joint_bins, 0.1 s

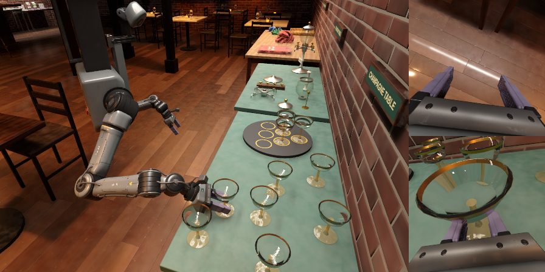R joints -44 24 75 116 -47 -18 -119, 256 -726 770, 77 -47 -44, -52 -85 0, 42. L joints -1 26 0 104 -66 -50 -136, 468 255 530, 42 -25 -87, -54 -84 -2, 94. Torso joints 170. Base. Camera -103 -1234 1450, 40 75 -53, 88 -48 -1

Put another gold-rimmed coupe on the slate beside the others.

128 128 128 128 128 128 128 5 128 128 128 128 128 128 128 255 128 128 128 128
